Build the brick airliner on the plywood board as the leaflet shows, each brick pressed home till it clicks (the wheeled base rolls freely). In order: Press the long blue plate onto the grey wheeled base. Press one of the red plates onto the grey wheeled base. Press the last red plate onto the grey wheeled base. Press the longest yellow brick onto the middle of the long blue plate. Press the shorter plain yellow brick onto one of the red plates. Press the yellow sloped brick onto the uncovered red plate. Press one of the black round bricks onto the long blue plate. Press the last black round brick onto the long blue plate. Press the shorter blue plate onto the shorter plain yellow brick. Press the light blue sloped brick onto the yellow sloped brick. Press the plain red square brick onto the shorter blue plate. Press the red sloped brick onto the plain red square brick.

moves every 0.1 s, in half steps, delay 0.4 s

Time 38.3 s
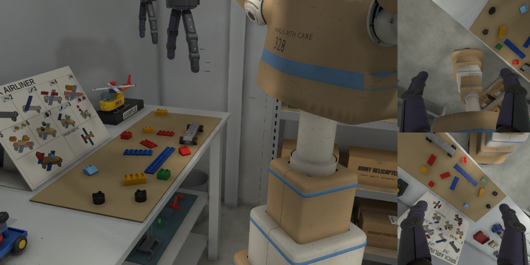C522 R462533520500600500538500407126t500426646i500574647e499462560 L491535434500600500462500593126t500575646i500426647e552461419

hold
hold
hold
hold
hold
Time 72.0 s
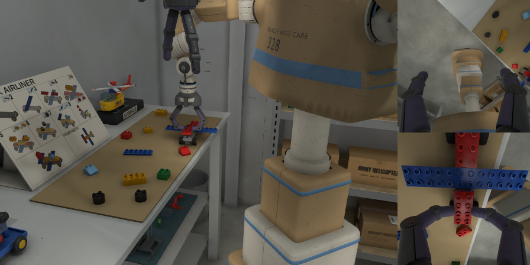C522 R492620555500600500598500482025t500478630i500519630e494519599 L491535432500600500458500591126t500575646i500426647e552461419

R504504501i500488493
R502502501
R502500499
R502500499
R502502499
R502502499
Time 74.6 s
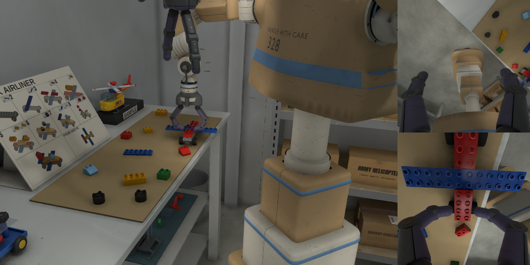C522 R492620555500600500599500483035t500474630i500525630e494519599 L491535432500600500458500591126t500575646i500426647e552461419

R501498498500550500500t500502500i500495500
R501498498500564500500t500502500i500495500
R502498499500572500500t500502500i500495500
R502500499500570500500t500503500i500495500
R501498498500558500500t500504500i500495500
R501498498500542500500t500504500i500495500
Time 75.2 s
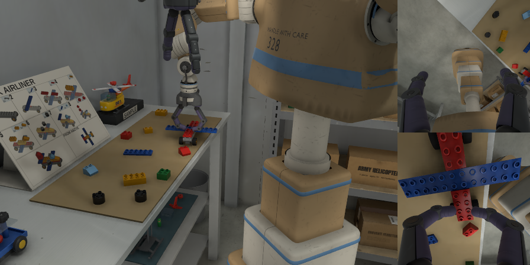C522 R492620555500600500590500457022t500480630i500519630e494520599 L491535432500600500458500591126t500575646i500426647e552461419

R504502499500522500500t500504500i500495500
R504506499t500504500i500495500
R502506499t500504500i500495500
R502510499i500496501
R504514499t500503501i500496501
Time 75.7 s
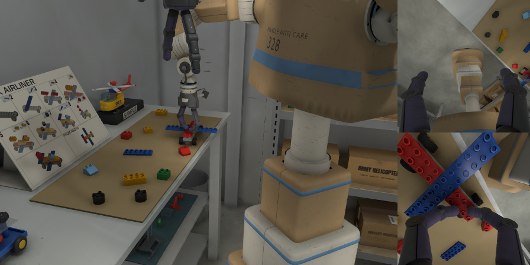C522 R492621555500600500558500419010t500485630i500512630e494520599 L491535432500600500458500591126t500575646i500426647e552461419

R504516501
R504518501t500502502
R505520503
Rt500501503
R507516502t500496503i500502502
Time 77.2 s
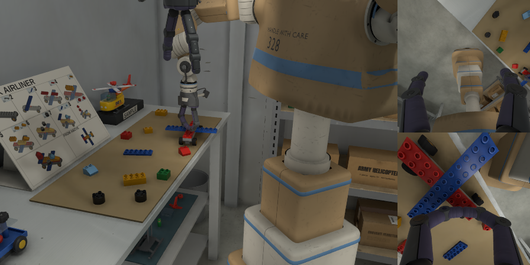C522 R492620555500600500557500418000t500492628i500504629e495520600 L491535432500600500458500591126t500575646i500426647e552461419

R501496498t500510493i500482486
R496496485500504500500t500503496i500491491
R485496467500508500500t500487500i500512499
R471494441500510500500t500476502i500528501
R461494419500512500500t500477502i500529503
R452494401500514500500t500484503
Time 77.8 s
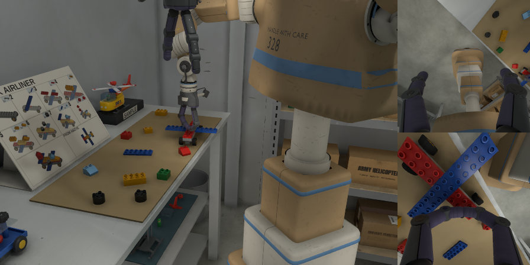C522 R492620555500600500557500418000t500493628i500503629e495520600 L491535432500600500458500591126t500575646i500426647e552461419

R446494393501514502500t500494502
R445492391501512502500
R447492390500512500500i500501500e458498391
R446494388500512500500t500501499e467500389
R445496391499512502500t500502499i500499500e478502390
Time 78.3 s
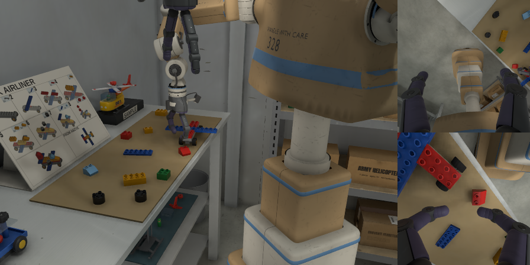C522 R482619536500600500548500412047t500467630i500531631e482522584 L491535432500600500458500591126t500575646i500426647e552461419

R445498391499514502500
R445498389499514502500
R449502396500514500500i500499500
R455506411501512502500
R468510436499510502500
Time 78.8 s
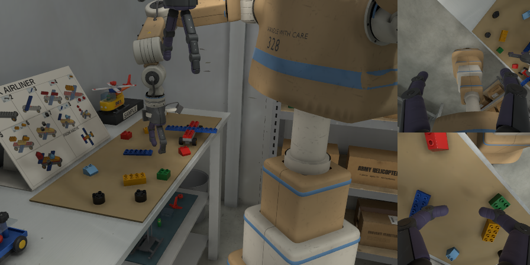C522 R467618506500600500538500407048t500467631i500532631e472522555 L491535432500600500458500591126t500575646i500426647e552461419

R482516464499508502500
R491512484499506502500
hold
hold
hold
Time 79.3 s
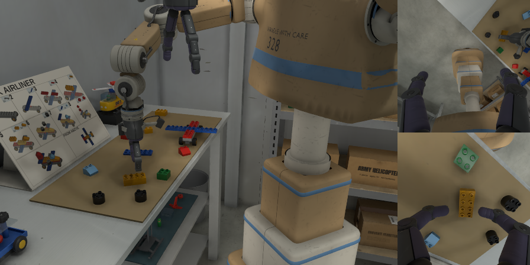C522 R455621483501600500527500404047t500468630i500531631e474525528 L491535431500600500458500591126t500575646i500426647e552461419

hold
hold
R505498503
hold
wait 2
R502514501
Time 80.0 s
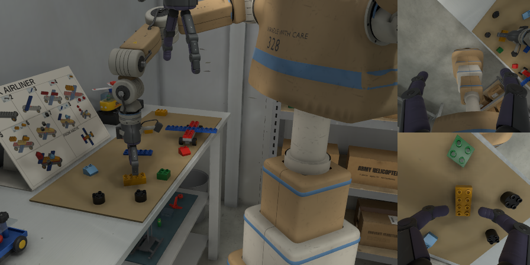C522 R454622482500600500525500403047t500468630i500531631e475526525 L491535432500600500458500591126t500575646i500426647e552461419

R502532501
R502538499
R502532499
R504520499
hold
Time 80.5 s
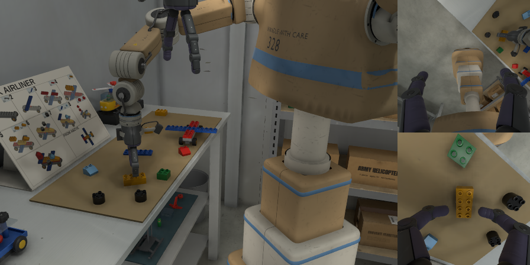C522 R455625483500600500525500403047t500468630i500531631e476527525 L491535432500600500458500591126t500575646i500426647e552461419

hold
hold
R502496501
Rt500504500i500495500
hold
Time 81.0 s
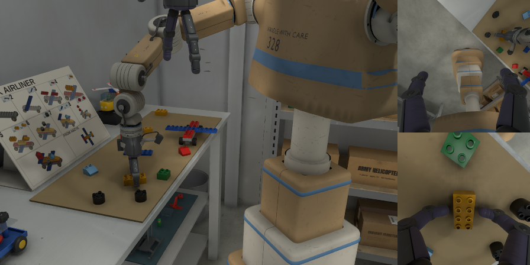C522 R454631482500600500525500403047t500468630i500531631e478532522 L491535432500600500458500591126t500575646i500426647e552461419

Ri500495500
Rt500506500i500495500
Ri500495500
Ri500495500
Rt500502500i500495500
Rt500498500i500499500
Rt500504497i500490495
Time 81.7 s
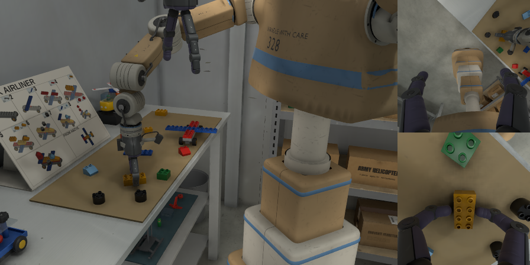C522 R454631482500600500525500403036t500473630i500526631e478532522 L491535432500600500458500591126t500575646i500426647e552461419

Rt500512493i500480489
R504494501500498500500t500517490i500475484
R508478508500492500500t500516491i500477486
R512462520500486500500t500518491i500475485
R525456547502474499500
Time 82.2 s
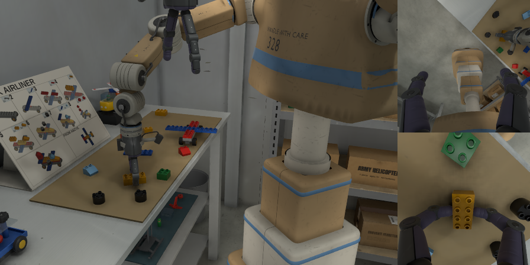C522 R454631482500600500525500403027t500476630i500520630e478532522 L491535432500600500458500591126t500575646i500426647e552461419

R539458574502464499500e476460587
R550462598500460500500e480462607
R555470609499460498500e491470612
R558474615501460498500e502474613
R558478615501462498500
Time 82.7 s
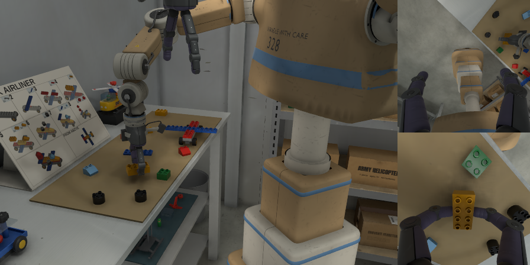C522 R458624489500600500539500408026t500478629i500520630e474528530 L491535431500600500458500591126t500575646i500426647e552461419

R555480611501464498500
R558482613501464498500
R558484615500464500500
R558488615500464500500
R558490615502462499500
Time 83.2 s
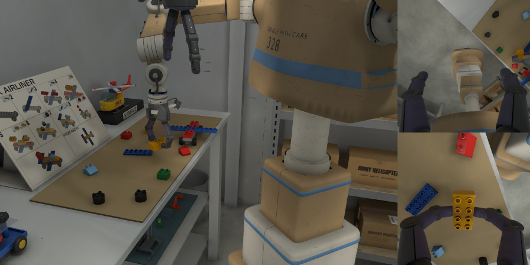C522 R471617518500600500568500427026t500478629i500520630e473520560 L491535432500600500458500591126t500575646i500426647e552461419

R557492611502462499500
R553496602501460498500
R548500593501460498500
R535508567502466499500
R522514542502474499500
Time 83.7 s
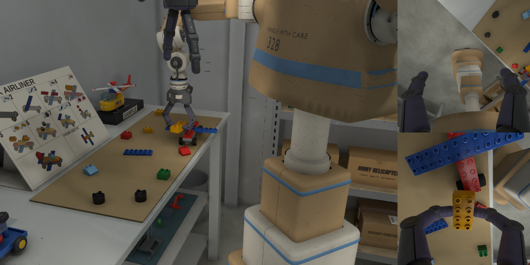C522 R485615548500600499589500454026t500478629i500520630e487517591 L491535432500600500458500591126t500575646i500426647e552461419

R511512516502486499500
R505506503
R502502499
R502500499
hold
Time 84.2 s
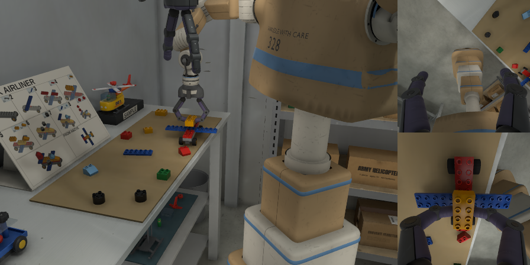C522 R494617567501600500598499482026t500478629i500520630e507517609 L491535432500600500458500591126t500575646i500426647e552461419

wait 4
R501496498
R501496496
hold
hold
hold
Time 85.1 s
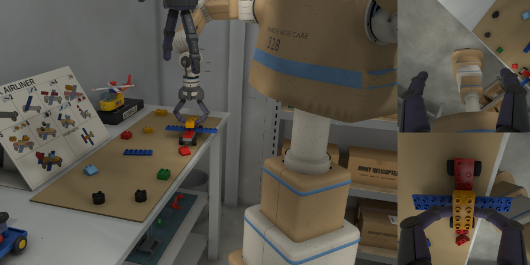C522 R494618567501600500598499482026t500478629i500520630e507517609 L491535432500600500458500591126t500575646i500426647e552461419

R502504501499500502500
R502510501
R504510501499500502500
R504506499
R504504499
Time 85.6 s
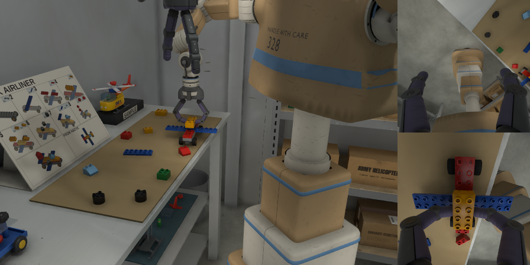C522 R494618566501600500598499482026t500478629i500520630e506517608 L491535432500600500458500591126t500575646i500426647e552461419

R501504498
R502506499
R502510499
R502516499
R502520501
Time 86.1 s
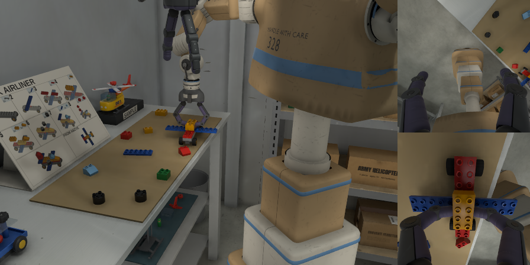C522 R494621566499600499598500482026t500478629i500520630e506518609 L491535432500600500458500591126t500575646i500426647e552461419

R503522503
R502524501
hold
R505518503t500516495i500473489
R505506505
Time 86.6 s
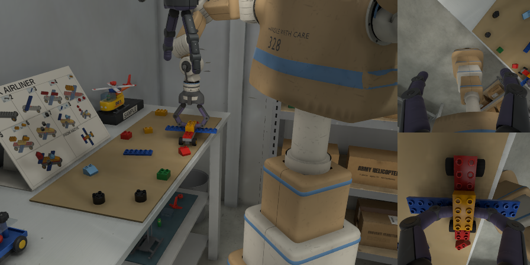C522 R494622566499600499598501482026t500478628i500521628e505518608 L491535431500600500458500591126t500575646i500426647e552461419

R505496505
R502496501
R502498499t500517492i500473485
hold
hold
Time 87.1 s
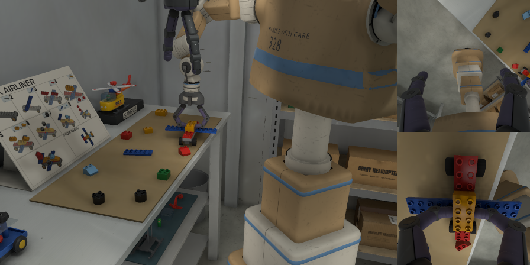C522 R494622566499600499598501482027t500478627i500521627e505518608 L491535431500600500458500591126t500575646i500426647e551461419

hold
hold
hold
R504498499t500509496i500485493
R504496499t500501500i500499500
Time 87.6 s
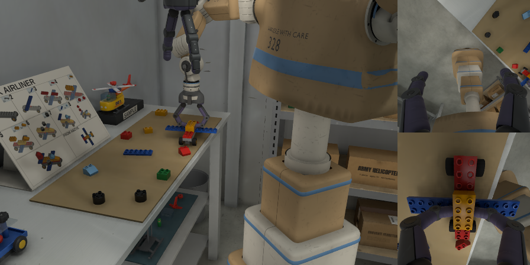C522 R494622566499600499598500482026t500478629i500521629e506518608 L491535432500600500458500591126t500575646i500426647e552461419

R502494499t500498500i500502500
R502492499t500496500i500504500
R501476504500506500500t500491500i500509500
R497460511498518501500t500491500i500509500
R483458538496540501500t500495501i500506501
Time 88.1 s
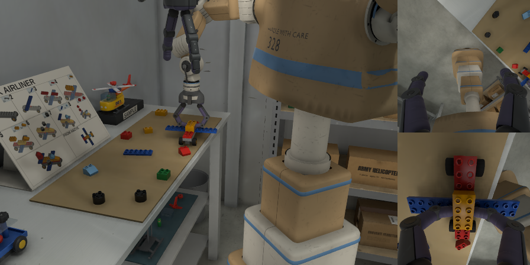C522 R494622566499600499598500482026t500478629i500520629e506518608 L491535432500600500458500591126t500575646i500426647e552461419

R469464569493560504500
R458480595493568504500
R451494607493570506500t500501500
R448504614493570506500
R447508616496568507500
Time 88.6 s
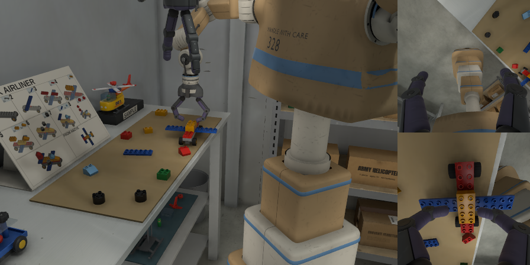C522 R492616570499600498595500468046t500468630i500530630e513516612 L491535431500600500458500591126t500575646i500426647e552461419

R448512612498562507500
R448516612498564509500
R448520612498566509500
R451520607500568508500
R453518600503568510500
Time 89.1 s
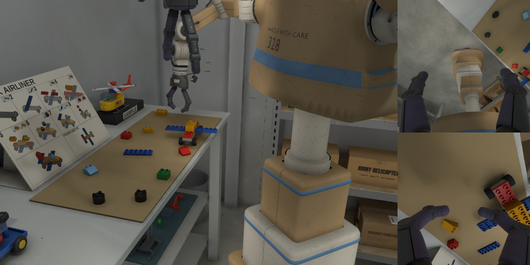C522 R479615597492599494558499419046t500468630i500531631e527515617 L491535432500600500458500591126t500575646i500426647e552461419

R457516586503566510500
R472510557502554508500
R487504528504536505500
R497500511503520503500
hold
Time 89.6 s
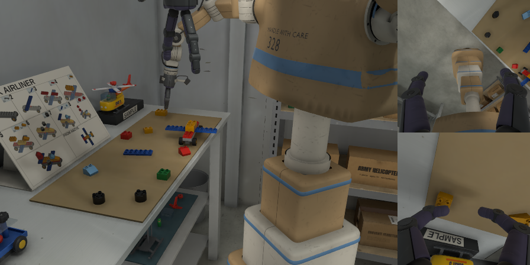C522 R464620626483599499502499400046t500469630i500531631e519516615 L491535432500600500458500591126t500575646i500426647e552461419

hold
hold
R499514498
R497532497
R497538497
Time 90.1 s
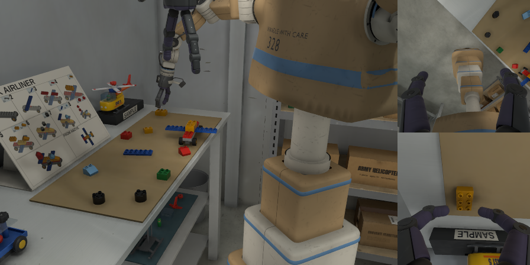C522 R460622635480598505472500404046t500469630i500531631e514517612 L491535432500600500458500591126t500575646i500426647e552461419

R501532498
R503518497
hold
hold
hold
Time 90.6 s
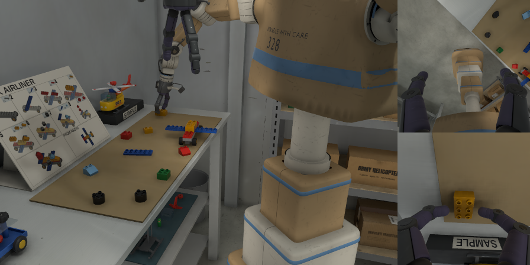C522 R459629635480598505473500404046t500469630i500531631e508519610 L491535432500600500458500591126t500575646i500426647e552461419

hold
hold
R502494499
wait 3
Rt500503500i500495500
hold
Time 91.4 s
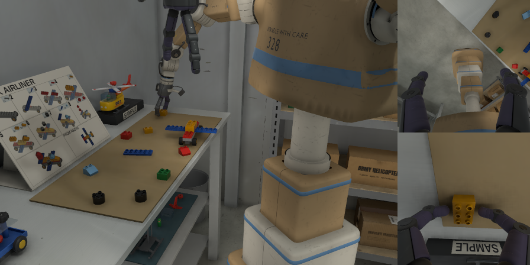C522 R459631635480598505473500404046t500469630i500531631e506521608 L491535432500600500458500591126t500575646i500426647e552461419

Rt500507500i500495500
Ri500495500
Ri500495500
Rt500502500i500495500
Rt500502500i500495500
Rt500498500i500499500
Rt500505497i500490495
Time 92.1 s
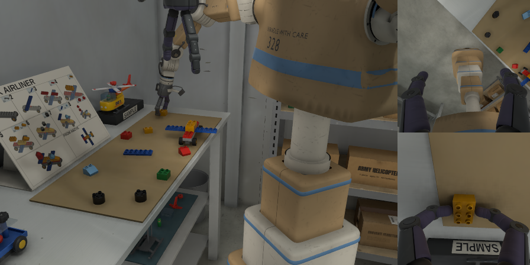C522 R459631635480598505473500404034t500475630i500525631e506521608 L491535432500600500458500591126t500575646i500426647e552461419

Rt500512493i500480488
Rt500517491i500475484
Ri500477486
R505484496501498502500t500518491i500475485
R506466492501492502500
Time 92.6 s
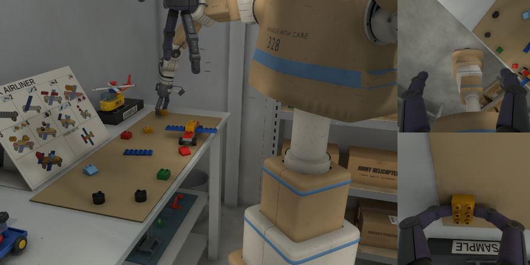C522 R459631635480598505473500404027t500476630i500520630e506521608 L491535432500600500458500591126t500575646i500426647e552461419

R513452472500476500500i500474485
R526444443499456498500e558472530
R535442416500442500500e566470530
R542452397500438500500
R545464386499438498500
